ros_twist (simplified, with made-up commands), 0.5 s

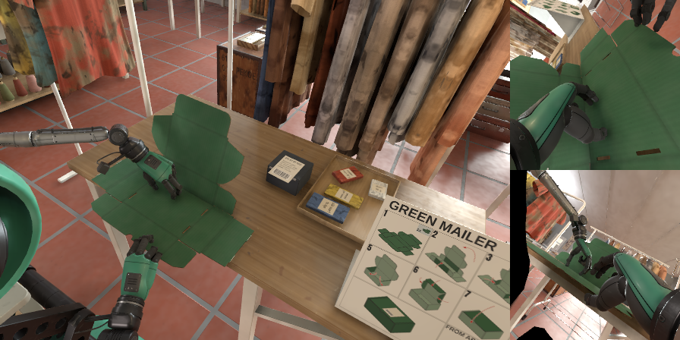R 299 -109 16, 79 37 -49, 44 22 87, 40, tips 15 19 124, 24 74 125, 7 74 126, -10 40 66, -21 39 59. L 488 1 18, 18 0 -98, -11 99 -2, 57, tips 14 -11 124, 24 -82 125, 6 -83 125, -10 -40 66, -22 -39 59. Base. Camera 26 -529 714, 68 32 -66, 49 -87 7

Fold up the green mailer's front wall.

right_twist: {linear: {x: 0.080, y: 0.016, z: 0.085}, angular: {x: -0.05, y: 0.15, z: -0.15}}
right_gripper: {position: 0.040}
right_thumb: {thumb_x: 0.000, thumb_y: 0.000, thumb_z: 0.000}
right_index: {index_x: 0.000, index_y: 0.000, index_z: 0.000}
right_middle: {middle_x: 0.000, middle_y: 0.000, middle_z: 0.000}
right_ring: {ring_x: 0.000, ring_y: 0.000, ring_z: 0.000}
right_little: {little_x: 0.000, little_y: 0.000, little_z: 0.000}
left_twist: {linear: {x: 0.000, y: 0.001, z: 0.001}, angular: {x: 0.00, y: 0.00, z: 0.00}}
left_gripper: {position: 0.049}
left_thumb: {thumb_x: -0.007, thumb_y: -0.011, thumb_z: -0.003}
left_index: {index_x: -0.001, index_y: 0.016, index_z: -0.002}
left_middle: {middle_x: 0.000, middle_y: 0.008, middle_z: -0.002}
left_ring: {ring_x: 0.000, ring_y: -0.002, ring_z: -0.004}
left_little: {little_x: 0.002, little_y: 0.000, little_z: -0.004}
cmd_vel: {linear: {x: 0.000, y: 0.000}, angular: {z: 0.000}}
